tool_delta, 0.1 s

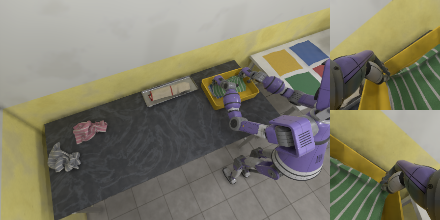R 658 1222 1023, -9 96 28, -33 -29 90, 0, tips 15 42 124, 24 52 126, 4 51 126, -12 47 122. L 437 1219 943, -9 96 28, 32 29 -90, 0, tips 15 -39 124, 24 -50 126, 3 -48 124, -13 -47 122. Base. Camera 1308, 0 87 49, 100 0 0

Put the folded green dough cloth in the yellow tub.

R499510524495500500500t503524489i496485494m501492495r500500500 L501490525505500499500t503475489i495517492m501505497r500499500 B500500500
